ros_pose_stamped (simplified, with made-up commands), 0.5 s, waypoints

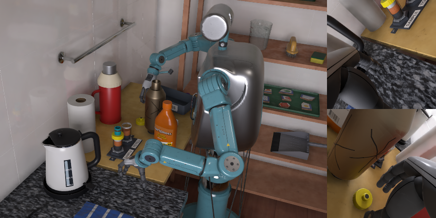R 423 -164 931, 1 0 -100, 27 96 1, 49, tips 15 15 124, 21 78 125, 4 79 125. L 310 429 882, 0 0 -100, -90 43 0, 96, tips 15 12 123, 21 -106 124, 4 -106 125. Base. Camera -45 1546 1849, 19 -86 -48, -97 -25 5
right_pose: {position: {x: 0.4230, y: -0.1640, z: 0.9308}, orientation: {x: 0.137, y: 0.991, z: 0.003, w: 0.002}}
right_gripper: {position: 0.0487}
right_thumb: {thumb_x: 0.0148, thumb_y: 0.0149, thumb_z: 0.1243}
right_index: {index_x: 0.0215, index_y: 0.0784, index_z: 0.1254}
right_middle: {middle_x: 0.0039, middle_y: 0.0788, middle_z: 0.1250}
left_pose: {position: {x: 0.3097, y: 0.4292, z: 0.8820}, orientation: {x: 0.533, y: -0.846, z: 0.002, w: 0.002}}
left_gripper: {position: 0.0960}
left_thumb: {thumb_x: 0.0152, thumb_y: 0.0120, thumb_z: 0.1231}
left_index: {index_x: 0.0212, index_y: -0.1057, index_z: 0.1242}
left_middle: {middle_x: 0.0041, middle_y: -0.1062, middle_z: 0.1253}
base: {forward: 0.0000, left: 0.0000, turn_left: 0.000}

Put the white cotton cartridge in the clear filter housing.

right_pose: {position: {x: 0.3087, y: -0.1876, z: 0.8771}, orientation: {x: 0.156, y: 0.988, z: -0.001, w: 0.000}}
right_gripper: {position: 0.0489}
right_thumb: {thumb_x: 0.0149, thumb_y: 0.0143, thumb_z: 0.1243}
right_index: {index_x: 0.0214, index_y: 0.0779, index_z: 0.1253}
right_middle: {middle_x: 0.0039, middle_y: 0.0786, middle_z: 0.1250}
left_pose: {position: {x: 0.3097, y: 0.4294, z: 0.8822}, orientation: {x: 0.533, y: -0.846, z: 0.002, w: 0.001}}
